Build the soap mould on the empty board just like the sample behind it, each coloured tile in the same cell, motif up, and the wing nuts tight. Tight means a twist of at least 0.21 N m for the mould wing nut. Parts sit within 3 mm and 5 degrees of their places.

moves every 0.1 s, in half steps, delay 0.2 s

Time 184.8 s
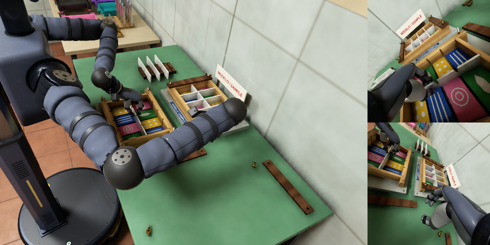C543 R534659404500600500498500600030t515524624i524569625m506569625r490540566l479539560e474620336 L461688458505600499410504456002t515463624i524446625m506446625r490459561l479460555e425631527

Lt500502500i500498500m500498500
Lt500503500i500496500m500496500
Lt500504500i500495500m500495500
Lt500504500i500493500m500494500r500500502l500500502
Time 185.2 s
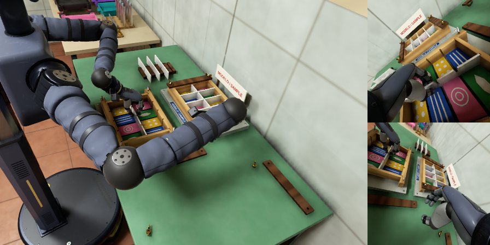C543 R534659404500600500498500600030t515524624i524569625m506569625r490540566l479539560e474620336 L461689458505600499410504456004t515464625i524445625m506444625r490459560l478460554e425631527

Lt500503500i500495500l501501503
Ll501502503
Lr500500502l501501503
Lr500500502l500500502
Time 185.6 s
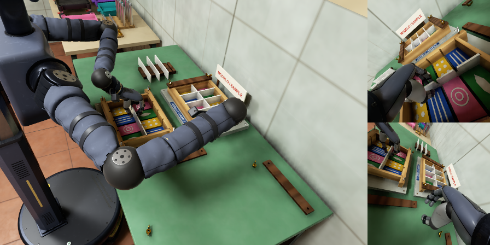C543 R534659404500600500498500600030t515524624i524569625m506569625r490540566l479539560e474620336 L461689458505600499410503456016t515468625i524438625m506438625r490459562l478460556e425631527

Lr500500502
Lr500500502l500499501
Lr500501501
Lr500501501l500500501
L500496500r500501501e499508499
L500476500e496512504
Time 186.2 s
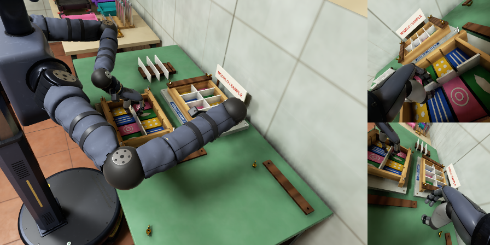C543 R534659404500600500498500600030t515524624i524569625m506569625r490540566l479539560e474620336 L461689458505600499410503456017t515469625i524437625m506437625r490459565l479461559e425631527

L499452504e494508506
L498436526e491472524
L498432548t500502500i500499500m500498500e480452547
L499444574501500501500e462460566
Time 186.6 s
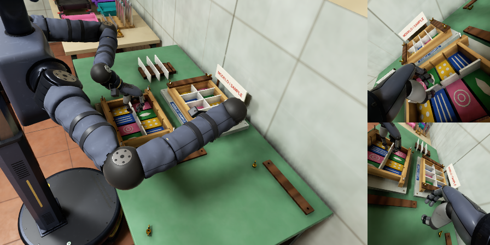C543 R534659404500600500498500600030t515524624i524569625m506569625r490540566l479539560e474620336 L461681459504600498410503456017t515469625i524437625m506437625r490460566l479461560e424633528

L497460591t500501500e445472578
L497468596e434476581
L497470596500502503500e428474575
L497472596
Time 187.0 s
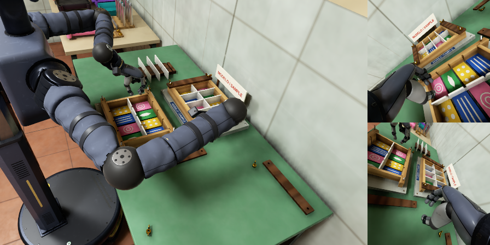C543 R534659404500600500498500600030t515524624i524569625m506569625r490540566l479539560e474620336 L461671473504600499410503456020t515471625i524436625m506436625r490460566l479461560e416624541

L498480598
L497496599501500501500
L497512599
L497520599e419504539
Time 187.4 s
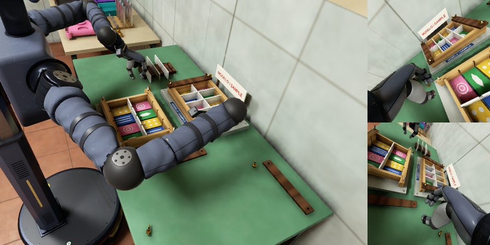C543 R534659404500600500498500600030t515524624i524569625m506569625r490540566l479539560e474620336 L461665498503600499410502457020t515471625i524436625m506435625r490460566l479461560e399620557

L498524600
L498524598501500501500
L497524596
L498524598
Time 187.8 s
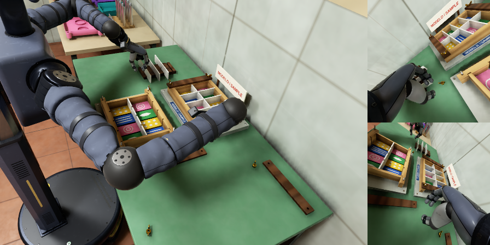C543 R534659404500600500498500600030t515524624i524569625m506569625r490540566l479539560e474620336 L460670520502600500410502457020t515471625i524436625m506435625r490460566l479461560e381621566

L497524599500500500500
L497524599e452500507
L497524596501502501500
L499522582
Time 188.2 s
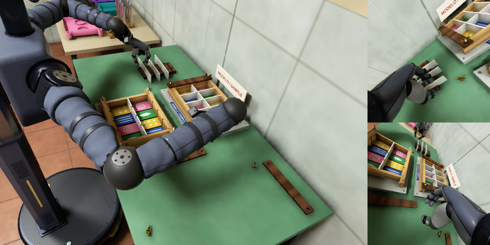C543 R534659404500600500498500600030t515524624i524569625m506569625r490540566l479539560e474620336 L460675542501600500410501457020t515471625i524436625m506435625r490460566l479461560e367624570

L499520565
L498514545
L499512527
L499506513
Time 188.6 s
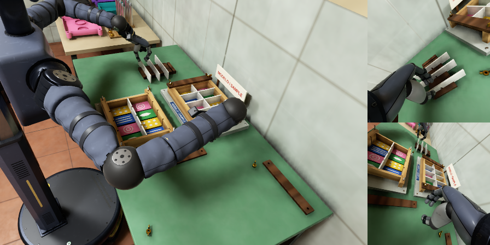C543 R534659404500600500498500600030t515524624i524569625m506569625r490540566l479539560e474620336 L459680559500600500409500458020t515471625i524436625m506435625r490460566l479461560e360624570

hold
hold
hold
hold
L499522501499500501500
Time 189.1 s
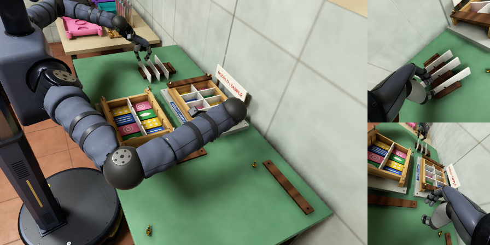C543 R534659404500600500498500600030t515524624i524569625m506569625r490540566l479539560e474620336 L459681561500600500409500458020t515471625i524436625m506435625r490460566l479461560e358625570

L499544504
L499548504
L500538503500498500500
L500524500
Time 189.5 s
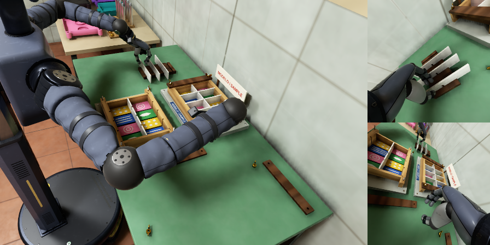C543 R534659404500600500498500600030t515524624i524569625m506569625r490540566l479539560e474620336 L459687562500600500409499458020t515471625i524436625m506435625r490460566l479461560e359627570

L500514497
hold
L500502500
hold
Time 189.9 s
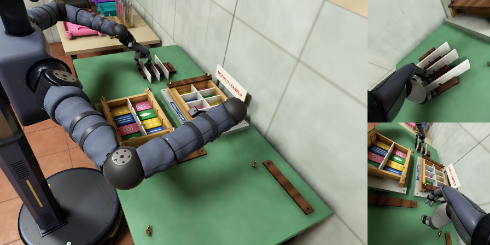C543 R534659404500600500498500600030t515524624i524569625m506569625r490540566l479539560e474620336 L459692562500600500410499457020t515471625i524436625m506435625r490460566l479461560e359630570

Lt500494500i500505500m500505500
hold
Lt500494500i500506500m500505500
Lt500495500i500506500m500505500
Lt500495500i500506500m500505500
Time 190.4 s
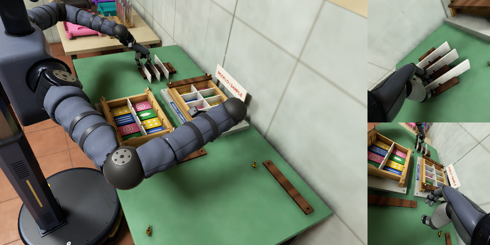C543 R534659404500600500498500600030t515524624i524569625m506569625r490540566l479539560e474620336 L459692562500600500410499457011t515466625i524440626m506440625r490460566l479461560e359630570

Lt500495500i500506500m500505500
Lt500500499i499501499m500505500
Lt500496499i499503499m500501500
Lt501489497i499505498m500502498r500500499l500500499
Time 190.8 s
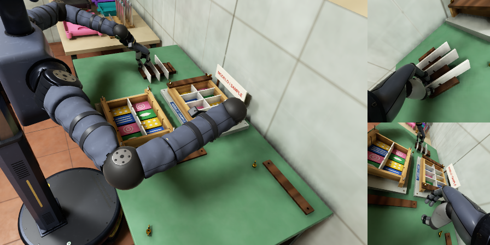C543 R534659404500600500498500600030t515524624i524569625m506569625r490540566l479539560e474620336 L459692562500600500410500457002t515463625i525446626m507445626r490460566l479461560e359630570

Lt502483495i498508498m499504497r500500497l501500497
Lt502481493i498509496m499507496
Li497510496r500500497l501499497
Lr500500497l501500497
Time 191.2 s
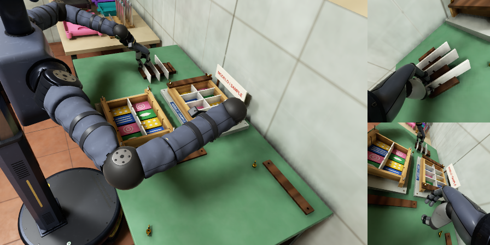C543 R534659404500600500498500600030t515524624i524569625m506569625r490540566l479539560e474620336 L459692562500600500410500457000t515461625i524446626m506445625r490460564l479461558e359630570

Lt502484494r500500497l500500498
Lr500500497l500500498
hold
Lr500499497l500499498
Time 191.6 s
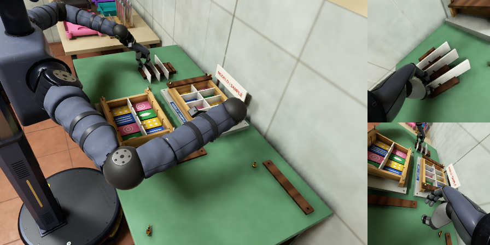C543 R534659404500600500498500600030t515524624i524569625m506569625r490540566l479539560e474620336 L459692562500600500410499457000t515460625i524446626m506445625r491460560l479461555e359630570

L500496500
L500490500
L500478500r499499499l500499499e497482503
L499466499500502500500
L501454487500506500500
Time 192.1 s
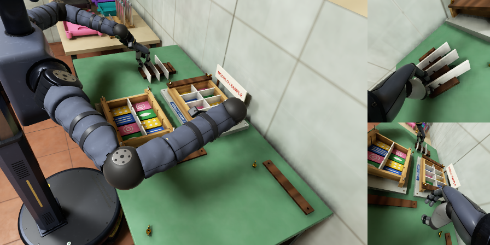C543 R534659404500600500498500600030t515524624i524569625m506569625r490540566l479539560e474620336 L459691562499600500410499457000t515460625i524446626m506445625r491459557l479460553e359630570

L505446472500510500500t501484494r500499499l500499499
L507444449500518500500
L512446423500528500500
L513448411500534500500
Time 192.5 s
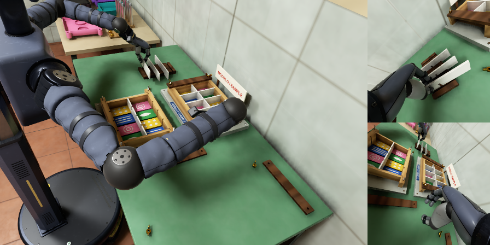C543 R534659404500600500498500600030t515524624i524569625m506569625r490540566l479539560e474620336 L460682559500600500408500461000t515460625i523446626m506445625r490458557l478459552e359625570

L513448408499534501500e532472498
L515450406499534501500
L513456405500536500500
L513464402500538500500
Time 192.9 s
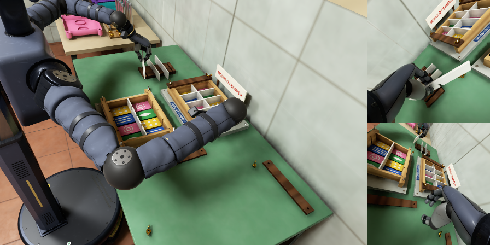C543 R534659404500600500498500600030t515524624i524569625m506569625r490540566l479539560e474620336 L462670540500600500401500484000t514460625i523446626m506445625r490458556l478458551e365620570

L514470401499536501500
L516474402497536500500
L514474403499536499500e557488480
L513480402500536500500e562482476
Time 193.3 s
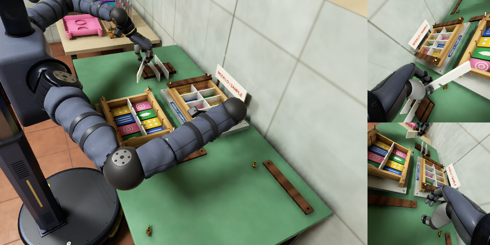C543 R534659404500600500498500600030t515524624i524569625m506569625r490540566l479539560e474620336 L465662518499600501401499512000t514460625i523446626m506445625r490458556l478458551e375617568

L513488402500538500500
L516498402499538499500
L516506402497536500500
L513514402499536501500
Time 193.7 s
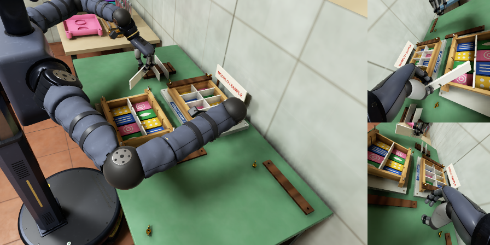C543 R534659404500600500498500600030t515524624i524569625m506569625r490540566l479539560e474620336 L468658497499600501408499539000t514460625i523446626m506445625r490458556l478458551e389614562

L513522402500536500500
L514526401499536499500e565516449
L514528401499536499500
L513530402499536499500
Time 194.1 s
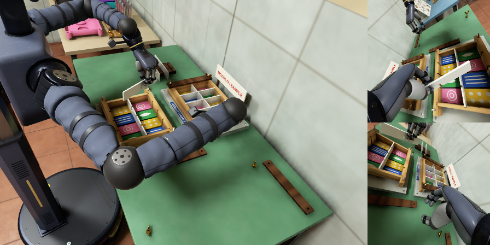C543 R534659404500600500498500600030t515524624i524569625m506569625r490540566l479539560e474620336 L471660477499600501421499561000t514460625i523446626m506445625r490458556l478458551e404617553

L514530403500536500500
L513530413500532500500
L508528430499526499500
L504524455499518499500
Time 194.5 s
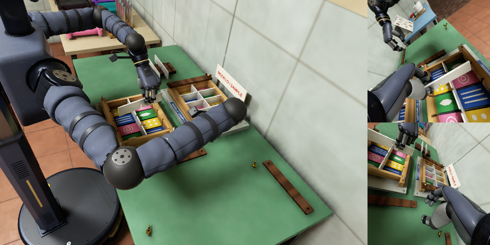C543 R534659404500600500498500600030t515524624i524569625m506569625r490540566l479539560e474620336 L475667452499600501444499583000t514460625i523446626m506445625r490458556l478458551e418622539

L502520474499510499500
L501516487
hold
L500500500500500500500
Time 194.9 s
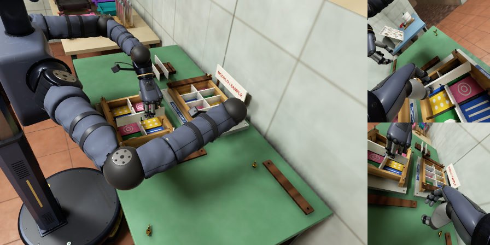C543 R534659404500600500498500600030t515524624i524569625m506569625r490540566l479539560e474620336 L476673441499600501456499590000t514460625i523446626m506445625r490458556l478458551e424627529

hold
hold
L499500501
hold
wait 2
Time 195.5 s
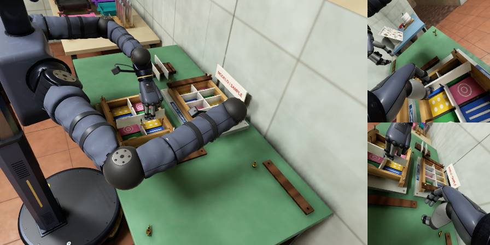C543 R534659404500600500498500600030t515524624i524569625m506569625r490540566l479539560e474620336 L476674441500600500457500590000t514460625i523446626m506445625r490458556l478458551e424628529

L500504503494496500500
L499508504490494502500e492510512
L499510504
L499510501497498500500
L499510501
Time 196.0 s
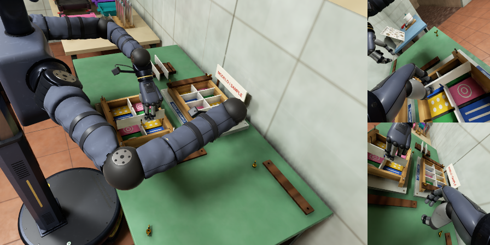C543 R534659404500600500498500600030t515524624i524569625m506569625r490540566l479539560e474620336 L476675441499600497455503589000t514460625i523446626m506445625r490458556l478458551e423629531

L499508501
L499506499
L500504497
L500502500
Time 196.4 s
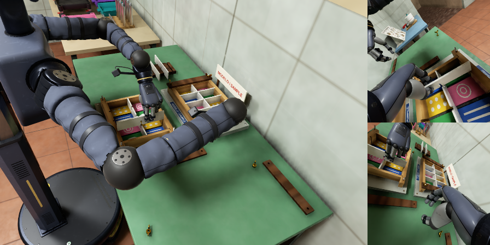C543 R534659404500600500498500600030t515524624i524569625m506569625r490540566l479539560e474620336 L476677441499600496454504589000t514460625i523446626m506445625r490458556l478458551e422630531

L500500506
L501500501
L501502496
L499502499
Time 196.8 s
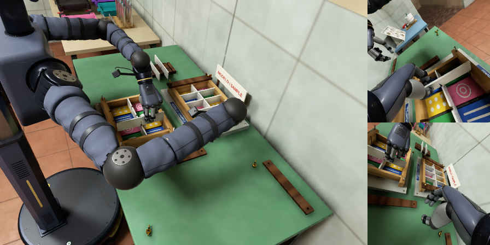C543 R534659404500600500498500600030t515524624i524569625m506569625r490540566l479539560e474620336 L476678441499600495454504589000t514460625i523446626m506445625r490458556l478458551e422631531

L497502503
L499504501
L500506500i499509497m499508496r500499500
L500504500
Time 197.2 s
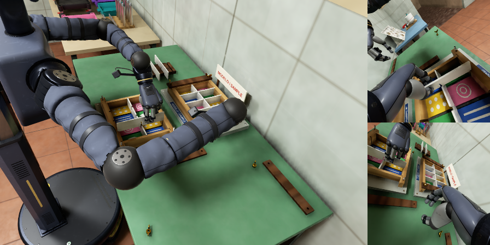C543 R534659404500600500498500600030t515524624i524569625m506569625r490540566l479539560e474620336 L476678441499600495454504589000t514460625i523446626m506445625r490458556l478458551e422631531

hold
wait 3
L500502500t502487495i498506497m500506497
L500506500t501490497i498505498m500504498
L499518499t501492497
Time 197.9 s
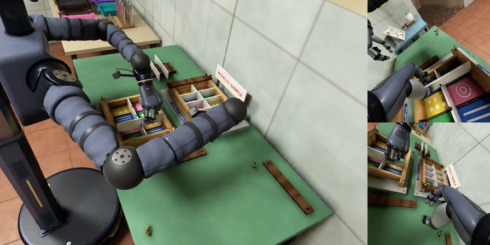C543 R534659404500600500498500600030t515524624i524569625m506569625r490540566l479539560e474620336 L476679441499600495454504589000t514461625i525446626m505445625r490457556l478458551e422632531

L499530499t501493498i499504499m500503499
L500534500t501494498r500501501l501501501
L500532500m500502499r500501502l501501502
L500522500t500495499r500501503l501501502
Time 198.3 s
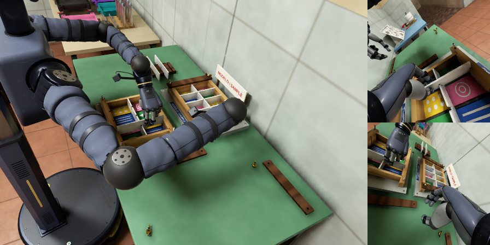C543 R534659404500600500498500600030t515524624i524569625m506569625r490540566l479539560e474620336 L476683441499600496454503589001t514461625i524446626m506445625r490457556l478458551e422634530

L499510501i499503499l500501502
L499504501r500500502l500501502
Lt500496499i499502499m500501499r500500501
Lt500499500i500501500m500501500r500500499l500500499
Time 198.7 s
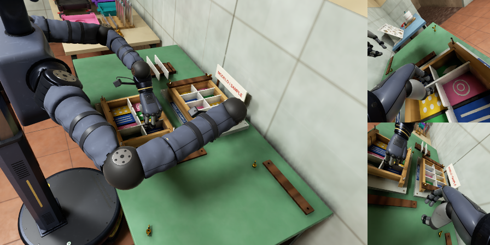C543 R534659404500600500498500600030t515524624i524569625m506569625r490540566l479539560e474620336 L476688441499600495454504589002t514462625i524446626m506445625r490458559l479459553e421637530

L500502500t500501500i500499500m500499500l500499499
Lt500503500i500498500m500498500
Lt500504500i500497500m500496500
Lt500505500i500496500m500495500
Lt501506499i500492499m500494500r500500502l500500502
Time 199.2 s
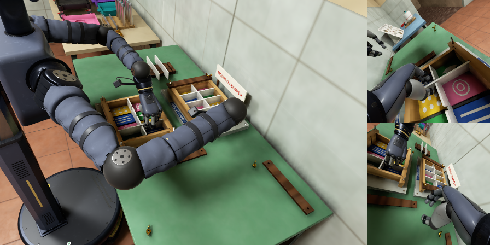C543 R534659404500600500498500600030t515524624i524569625m506569625r490540566l479539560e474620336 L476689441499600496454503589005t514464625i524444626m506443625r490458559l478459553e421637530

Lt501504499i500494499m500497500
Lt501502499l501502503
Li500499500r500500502l501502503
Lt500499500l501501503
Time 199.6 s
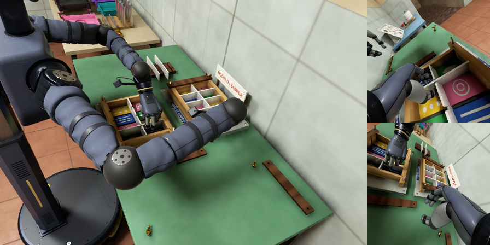C543 R534659404500600500498500600030t515524624i524569625m506569625r490540566l479539560e474620336 L476689441499600495454504589018t515470624i524437625m506437625r490458561l478459555e421637530

Li499501500r500500502l500500502
Lr500500502l500500502
hold
Lr500500502
L499496501
L499476501r500501501
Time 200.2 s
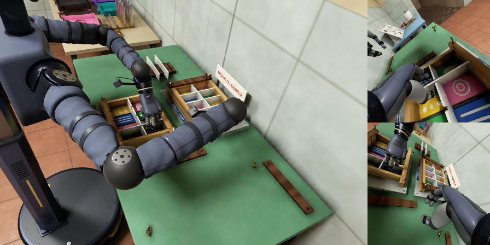C543 R534659404500600500498500600030t515524624i524569625m506569625r490540566l479539560e474620336 L476688441499600495454504589017t515469624i523437625m506437625r490459564l479461559e421637530

L500452506e504466507
L502436527501492499500r500501501
L501432554501482501500t500502500i500498500m501498500
L501446581501472501500
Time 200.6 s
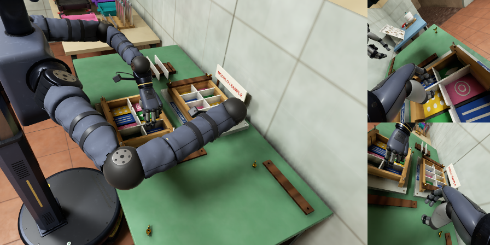C543 R534659404500600500498500600030t515524624i524569625m506569625r490540566l479539560e474620336 L476681442499600496453503588017t515469624i523438625m506437625r490459565l479461560e422634531

L502464596500468500500
L503472602500466500500
L504472603501466501500
L504472600501466501500e446474551
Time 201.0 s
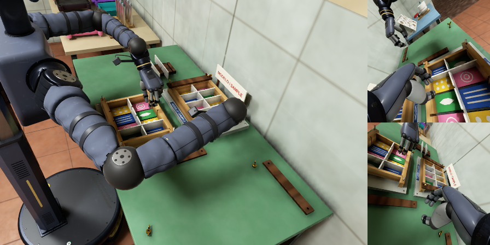C543 R534659404500600500498500600030t515524624i524569625m506569625r490540566l479539560e474620336 L477671460500600496435503576020t515471624i523436625m507436625r490460566l479461560e415626542

L504472600503466500500e449470545
Re500502500 L504478603503466500500
L504484603501466501500
L503492605501466501500
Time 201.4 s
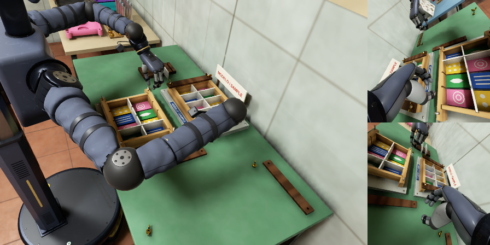C543 R534659404500600500498500600030t515524624i524569625m506569625r490540566l479539560e474621336 L478665480501600497419502559020t515471624i523436625m507436625r490460566l479461560e403620554

L503504605501466501500
L506510605501466501500
L506518605501466501500
L503524602503466500500
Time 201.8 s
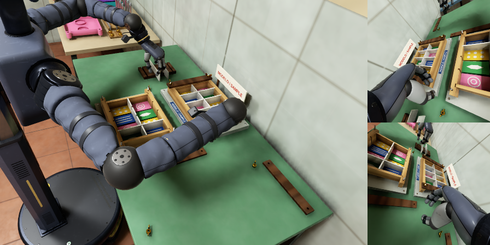C543 R534659404500600500498500600030t515524624i524569625m506569625r490540566l479539560e474620336 L479664507501600498405501533020t515471624i523436625m507436625r490460566l479461560e391618561

L503526602503466500500
L503526602500466500500
L504526603500464500500
L505526602501466501500e480502506
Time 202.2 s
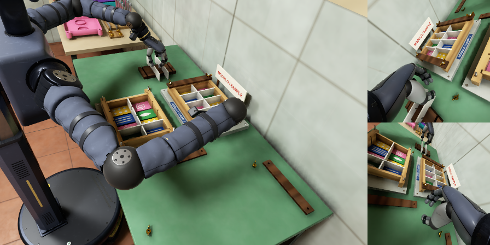C543 R534659404500600500498500600030t515524624i524569625m506569625r490540566l479539560e474620336 L480669530501600499400501507020t515471624i523436625m507436625r490460566l479461560e383621565

L504526600501466501500
L504524600503466500500
L503526599501466501500
L504524586501470501500
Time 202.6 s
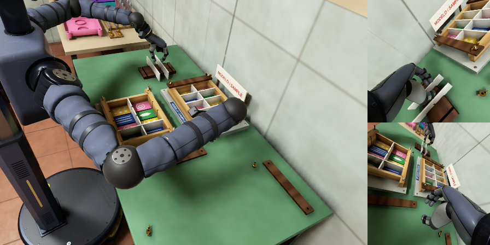C543 R534659404500600500498500600030t515524624i524569625m506569625r490540566l479539560e474619336 L481675552500600499402500480020t515471624i523436625m507436625r490460566l479461560e379622567

L503522569501478501500
L503516547503484500500
L499512527501490499500
L500506511
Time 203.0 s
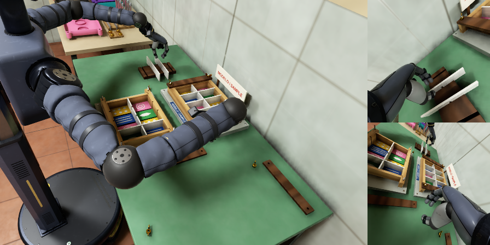C543 R534659404500600500498500600030t515524624i524569625m506569625r490540566l479539560e474619336 L482680570499600500408499461020t515471624i523436625m507436625r490460566l479461560e379625566

hold
L500500500
hold
hold
L500522500
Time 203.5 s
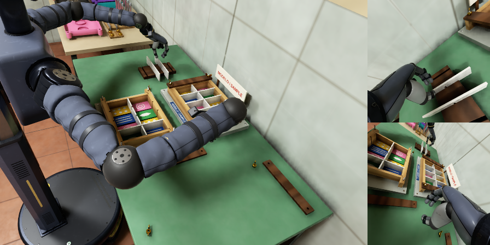C543 R534659404500600500498500600030t515524624i524569625m506569625r490540566l479539560e474619336 L482681573500600500409500458020t515471624i523436625m507436625r490460566l479461560e379626566

L500544500500498500500e506514497
L500546500e506516497
L500536500e503516497
L499526499e501510499
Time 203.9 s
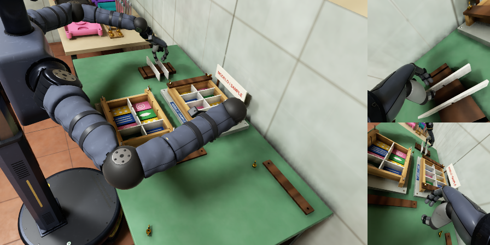C543 R534659404500600500498500600030t515524624i524569625m506569625r490540566l479539560e474619336 L482687573500600500410500457020t515471624i523436625m507436625r490460566l479461560e380628566

L499514499
hold
L500502500
Lt500496500i500503500m500504500
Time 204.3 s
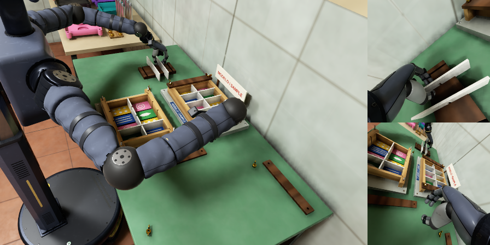C543 R534659404500600500498500600030t515524624i524569625m506569625r490540566l479539560e474620336 L482692572500600500410500457020t515471624i523436625m507436625r490460566l479461560e380630565

Lt500495500i500504500m500505500
Lt500495500i500504500m500505500
Lt500496500i500505500m500505500
Lt500496500i500505500m500505500
